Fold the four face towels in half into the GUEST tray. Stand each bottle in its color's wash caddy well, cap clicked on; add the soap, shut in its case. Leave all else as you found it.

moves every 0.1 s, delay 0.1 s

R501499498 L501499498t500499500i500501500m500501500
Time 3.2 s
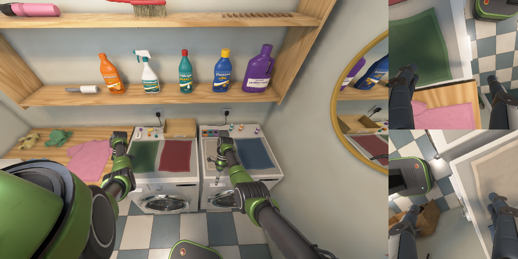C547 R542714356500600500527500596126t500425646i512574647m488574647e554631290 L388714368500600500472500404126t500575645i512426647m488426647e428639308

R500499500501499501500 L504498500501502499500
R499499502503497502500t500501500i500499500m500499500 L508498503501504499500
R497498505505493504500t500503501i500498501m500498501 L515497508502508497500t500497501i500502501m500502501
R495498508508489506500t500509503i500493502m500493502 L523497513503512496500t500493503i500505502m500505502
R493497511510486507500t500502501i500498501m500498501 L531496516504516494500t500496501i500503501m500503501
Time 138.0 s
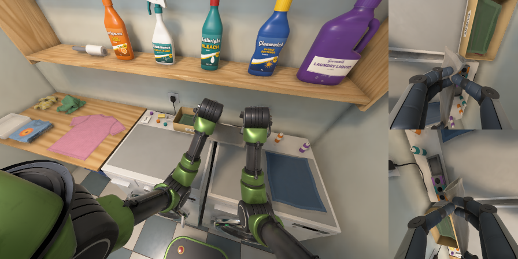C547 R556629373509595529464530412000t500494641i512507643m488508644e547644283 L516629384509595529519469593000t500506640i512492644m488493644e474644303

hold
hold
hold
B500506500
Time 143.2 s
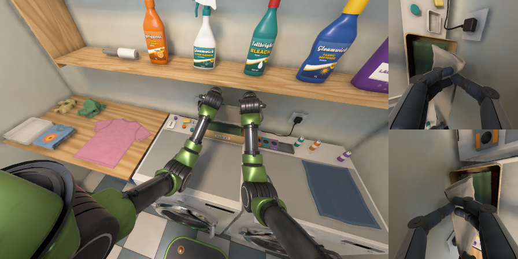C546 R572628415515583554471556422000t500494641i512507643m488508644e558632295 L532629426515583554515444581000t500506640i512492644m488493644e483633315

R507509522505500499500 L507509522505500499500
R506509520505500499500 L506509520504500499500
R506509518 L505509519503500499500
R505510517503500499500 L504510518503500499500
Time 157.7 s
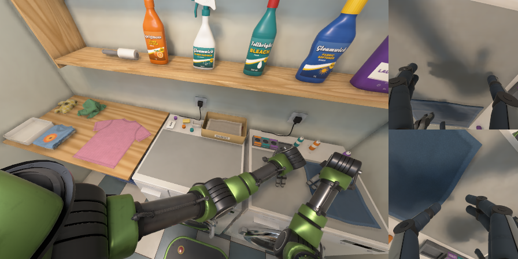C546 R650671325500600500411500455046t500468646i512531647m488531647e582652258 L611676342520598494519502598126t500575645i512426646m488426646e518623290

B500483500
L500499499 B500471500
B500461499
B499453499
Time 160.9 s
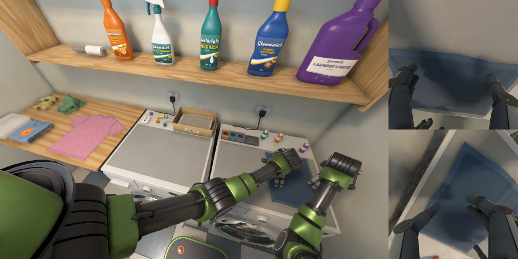C547 R647670324500600500411500455046t500468646i512531647m488531647e579650257 L608678341520598494520502598126t500575645i512426646m488426646e515621290

L499508500
L498508500
L498506499
L498505499501499500500
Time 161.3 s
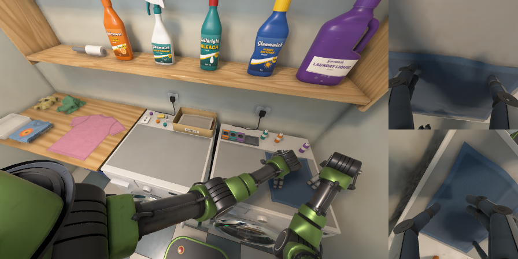C547 R647670324500600500411500455046t500468646i512531647m488531647e579650257 L608682341520598494520502598126t500575645i512426646m488426646e515621290

hold
hold
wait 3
R497499500 L499500499
R495499501500499500500 L498501500
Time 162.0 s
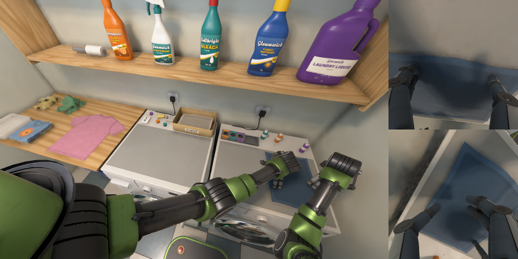C547 R647670324500600500411500455046t500468646i512531647m488531647e579650257 L608683341520598495519502598126t500575645i512426646m488426646e515621290

R492499502500498500500 L497501500t500500501
R490499504 L494501500
R488500505500497500500 L491501501i500501501
R487500505500497500500 L488501502500500500500
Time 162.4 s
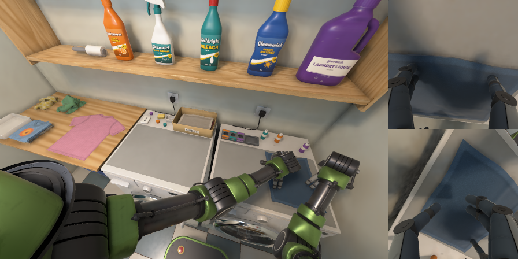C547 R645670325500600500411500454046t500468646i512531647m488531647e578651257 L608683341520598495519501598126t500576646i512426646m488426646e515622290

R484500506500496500500 L485501503t500499500
R482499507500496500500 L482501504
R480500509500495500500 L479501504
R479500509500495500500 L477501505500501500500i500503501
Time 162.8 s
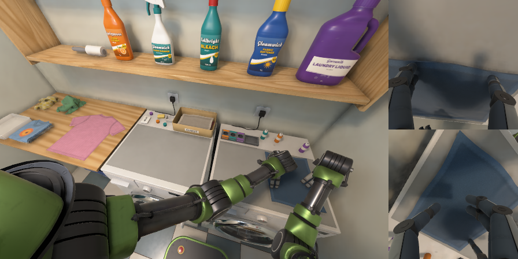C547 R639670327500600500414500450046t500468646i512531647m488531647e576651257 L603683342520598495519501598126t500575646i512425646m488426646e510627289

R478500509500494500500 L476501505t500499500
R477500509500494500500 L475500506i500501500
R477500509500494500500 L475499506
R477500509500494500500 L474499505t500501499
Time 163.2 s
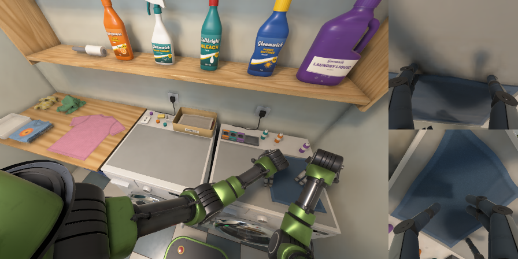C547 R632670330500600500417500444046t500468646i512531647m488531647e573652256 L596683344520598495520501598126t500574646i512427647m488426646e504633289

R477500509500494500500 L474499505t500501500
R477500509500494500500 L474499506i500499500
R477501509500495500500 L475499506500501500500
R478501509501495500500 L475499506
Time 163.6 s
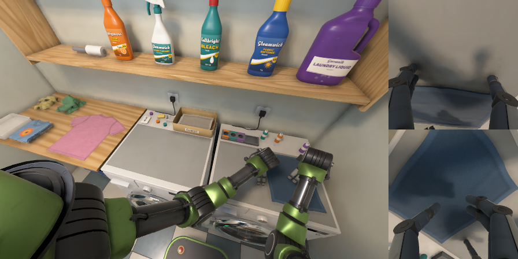C547 R625671334500600500422500438046t500468646i512531647m488531647e571653256 L587683346520598495520501598126t500575646i512426647m488426646e498638288

R478500509501495500500 L475499506
R477500509500494500500 L475499505
R477500508500494500500 L474500505
R477501508500494500500 L474499506
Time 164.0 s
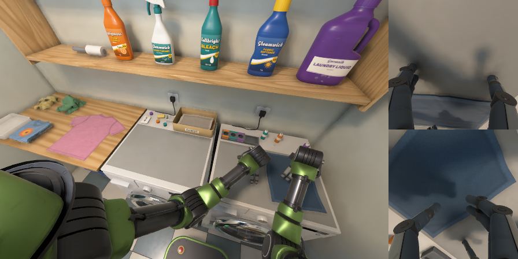C547 R617671337500600500426500433046t500468646i512531647m488531647e568653256 L579683349520598494521501598126t500575646i512426647m488426646e492642287

R477500508500493500500 L474500506500501500500
R477500509500493500500 L475499506
R477500509500493500500 L475500505
R477501508500493500500 L475499506
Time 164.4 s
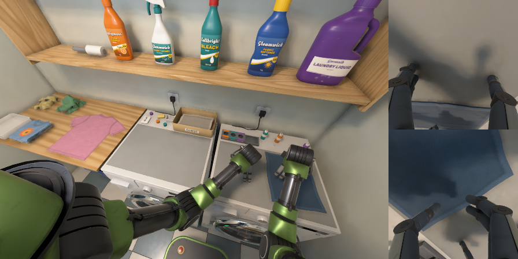C547 R611672340500600500431500428046t500468646i512531647m488531647e567653256 L571683351520598494522501598126t500575646i512426647m488426646e488645287

R477501508500493500500 L474500506
R477500508500493500500 L475499506
R477500508500493500500 L474499506500501500500
R477500508500493500500 L475499505
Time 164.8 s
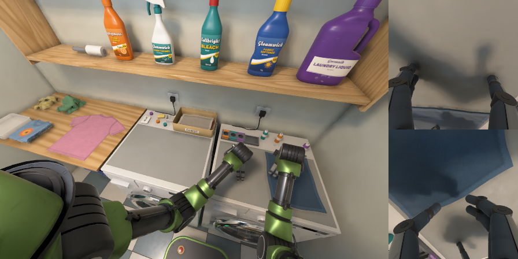C547 R603672343500600500437500422046t500468646i512531647m488531647e565654256 L563683353520598494522501598126t500575646i512426647m488426646e482647286

R477500508500493500500 L474500505
R477500508501493501500 L475499505
R477501508501493501500 L475499506
R478501507500493500500 L475499506
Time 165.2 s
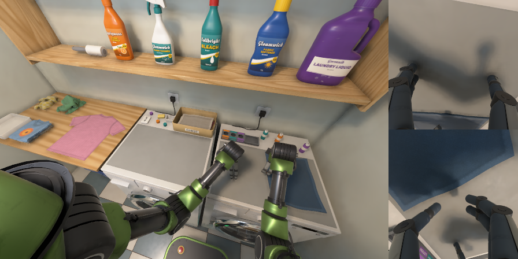C547 R596672346500600500444500417046t500468646i512531647m488531647e563654257 L555683355520598494523501597126t500575646i512426647m488426646e477650285

R479501507500493500500 L476499506
R480500507500494500500 L477500505500501500500
R482500506500495500500 L480500504
R484500505500495500500 L482499504
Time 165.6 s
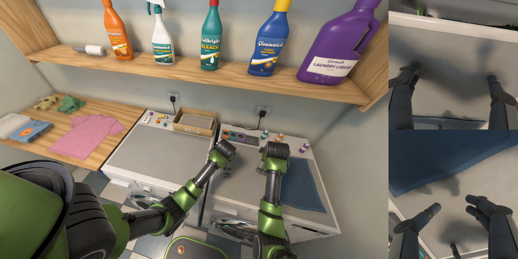C547 R588673349500600500451500413046t500468646i512531647m488531647e561654258 L546683357520598494523501597126t500575646i512426647m488426646e472652283

R487500504500496500500 L485499503
R489499503501496500500 L487499502
R491499502 L490500501
R493499501500498500500 L492499501
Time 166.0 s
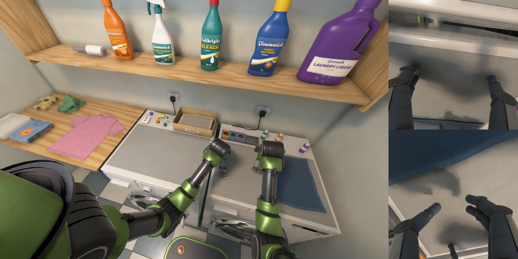C547 R584673351500600500455500411046t500468646i512531647m488531647e560653258 L541683359520598494523501597126t500575646i512426647m488426646e470652283

hold
L497499500
hold
hold
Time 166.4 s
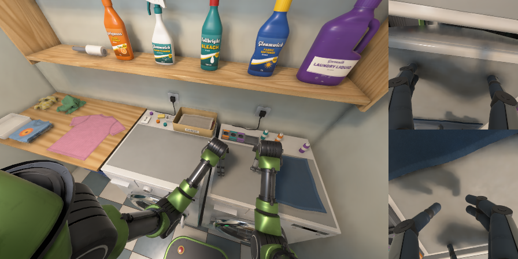C547 R582673351500600500457500410046t500468646i512531647m488531647e560653258 L539683359520598494523501597126t500575646i512426647m488426646e470653283

hold
hold
hold
L500500499
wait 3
R501498499 L501497499t500499500i500501500m500501501
R504497498500501500500 L502495498t500498500
R508495496500503500500 L504493498t500493503i500506502m500507503
R512494494501504500500 L505491498t500485505i500512504m500513504
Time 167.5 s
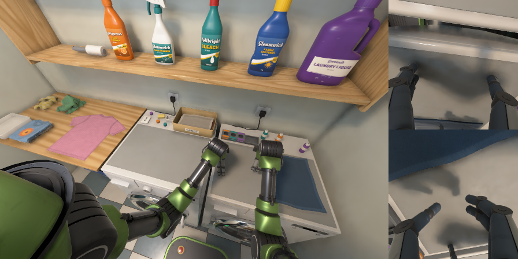C547 R583673351500600500456500410046t500468646i512531647m488531647e560653258 L540682359520598494523502597126t500574646i512427647m488426647e470653283

R516492493501505500500 L507488498t500497500i500502500m500501500
R518491492500505500500 L509485497t500490502i500507502m500506502
R521490491500506500500 L511484496t500507496i500496497m500496497
R524489490500507500500 L513483496t500503497i500499498m500499498
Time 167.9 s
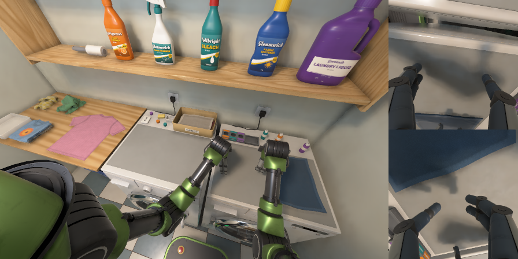C547 R590670348500600500450500413046t500468646i512531647m488531647e562653258 L543678358520598494523501597112t500564649i512434649m488434649e472651284

R526489489500508500500 L515484496t500504497
R528488489500509500500 L517484496t500499499i500502499m500501499
R528489488500509500500 L519487495500500501500t500496499i500503499m500503499
R528489489500509499500 L520489494i500507500m500507500
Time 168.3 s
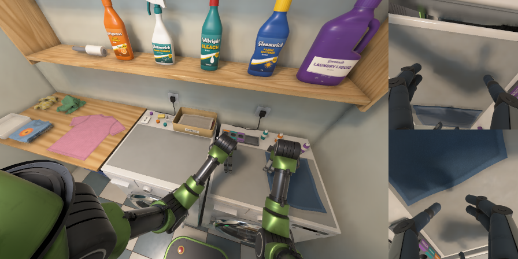C547 R599666345499600500442500419046t500468646i512531647m488531647e565653259 L549673357520598494523501597115t500566646i512434647m488434647e477649286

R527490488500509499500 L521492494501500502500t500496500i500504500m500504500
R527490488500509500500 L522492494501501502500t500495500i500504500m500504500
R527490488500508500500 L522493495501501502500t500495500i500504500m500504500
R528491489500508500500 L523493494501501502500t500495500i500508500m500508500
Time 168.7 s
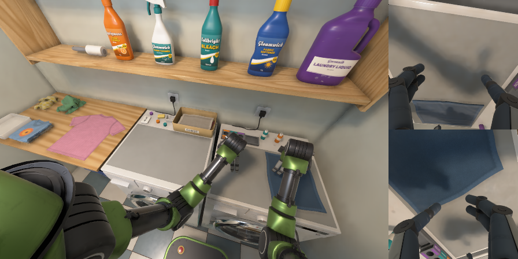C547 R608663341499600501434500425046t500468646i512531647m488531647e567652259 L555670355518598494524501597106t500562646i512439647m488439647e481648287

R527492489499508499500 L524493494501500502500t500495500i500504500m500504500
R527493488499509499500 L525493494501500503500t500495500i500504500m500507500
R527494488500508500500 L526493494t500495500i500504500m500504500
R527494488500508500500 L527494494501500502500t500495500i500508500m500508500
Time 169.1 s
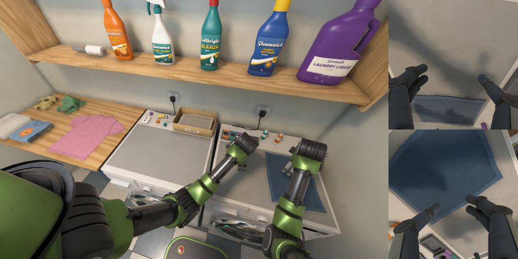C547 R617661338500600500427500431046t500468646i512531647m488531647e570651261 L564668354514599495524501597094t500556645i512444647m488445647e487644289

R526495488500507500500 L528494493501501502500t500495500i500504500m500504500
R526495488500507499500 L529494493501501502500t500495500i500504500m500504500
R526495488500507499500 L530494493501501502500t500495500i500505500m500504500
R526495488500507500500 L531495493501500502500t500495500i500509500m500504500
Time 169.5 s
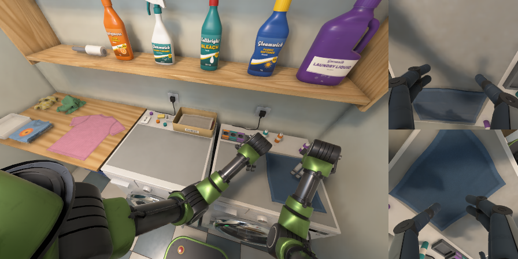C547 R627660334500600500422500438046t500468646i512531647m488531647e574650261 L574667352512599496525501597083t500550645i512450647m488451647e494639290

R526495488500507500500 L532496493501500502500t500495500i500505500m500504500
R526495487500507500500 L533496493501500502500t500495500i500505500m500504500
R526496487500507499500 L534496493501500502500t500495500i500505500m500504500
R525496488500507499500 L535496492501500502500t500495500m500508500
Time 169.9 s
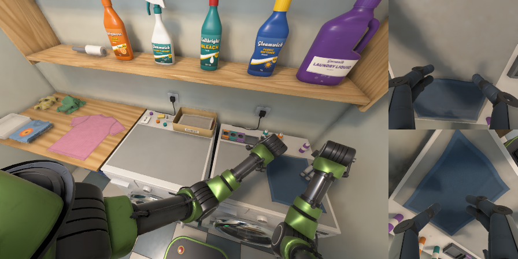C547 R636658330499600500417500445046t500468646i512531647m488531647e578649261 L585666349509600497525501597071t500544645i512457647m488455647e503633291

R525496488500507500500 L535496492501500502500t500495500i500505500m500505500
R524496488500507500500 L535497492501501502500t500495500i500505500m500505500
R522497489500506500500 L532497493502501502500t500495500i500505500m500505500
R519498490500505499500 L529498493t500495500i500505500m500505500
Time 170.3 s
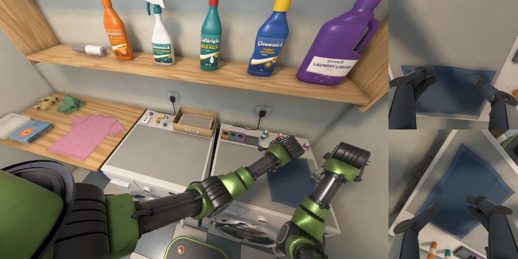C547 R645658326499600500412499452046t500468646i512531647m488531647e582648262 L598665347506600498525501597060t500539645i512463647m488461647e513623292

R516498492500505499500 L524498494501500501500t500495500i500505500m500505500
R513498493500504500500 L521498495t500495500i500504500m500505500
R510498494500503500500 L516498496500500501500t500492499i500506499m500507499
R508498495500502500500 L512499497t500498500i500502500m500503500
